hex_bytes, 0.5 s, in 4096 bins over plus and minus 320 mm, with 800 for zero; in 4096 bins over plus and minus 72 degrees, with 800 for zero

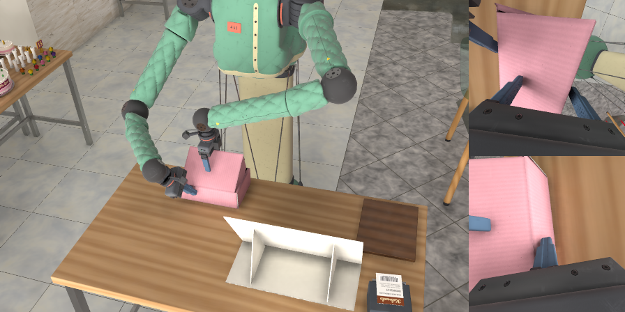R -242 1286 1469, 58 77 27, -20 45 -87, 0. L -162 1205 1565, 5 99 13, 35 -14 93, 92. Base. Camera 1346, -4 61 79, 100 6 0

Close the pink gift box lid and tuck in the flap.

7FE8027FF800800800FFF7FF7F68638EE80580537B801800802
